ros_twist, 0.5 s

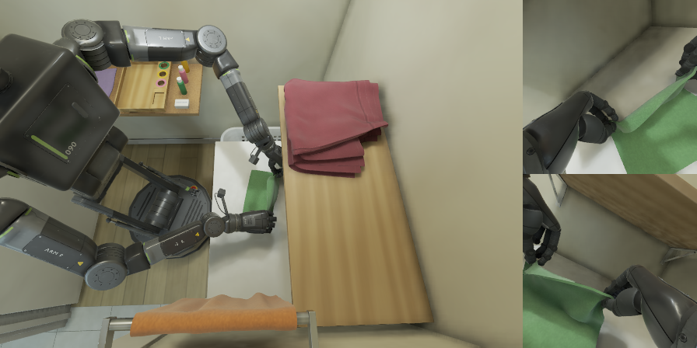R 608 27 102, 45 35 -82, 81 22 54, 0, tips 17 39 126, 23 51 126, 4 49 126, -13 47 122, -28 49 109. L 578 206 94, -4 -17 -98, -100 -6 5, 0, tips 15 -45 123, 26 -58 126, 5 -46 121, -10 -43 56, -22 -42 51. Base. Camera 617 -182 987, -10 38 -92, 95 31 3

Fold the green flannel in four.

right_twist: {linear: {x: -0.080, y: -0.008, z: -0.033}, angular: {x: 0.01, y: -0.13, z: -0.04}}
right_gripper: {position: 0.000}
right_thumb: {thumb_x: 0.000, thumb_y: 0.000, thumb_z: 0.000}
right_index: {index_x: 0.000, index_y: 0.000, index_z: 0.000}
right_middle: {middle_x: 0.000, middle_y: 0.000, middle_z: 0.000}
right_ring: {ring_x: 0.000, ring_y: 0.000, ring_z: 0.000}
right_little: {little_x: 0.000, little_y: 0.000, little_z: 0.000}
left_twist: {linear: {x: -0.072, y: -0.005, z: -0.023}, angular: {x: 0.03, y: 0.24, z: -0.07}}
left_gripper: {position: 0.000}
left_thumb: {thumb_x: 0.000, thumb_y: 0.000, thumb_z: 0.000}
left_index: {index_x: 0.000, index_y: 0.000, index_z: 0.000}
left_middle: {middle_x: 0.000, middle_y: 0.000, middle_z: 0.000}
left_ring: {ring_x: 0.000, ring_y: 0.000, ring_z: 0.000}
left_little: {little_x: 0.000, little_y: 0.000, little_z: 0.000}
cmd_vel: {linear: {x: 0.000, y: 0.000}, angular: {z: 0.000}}
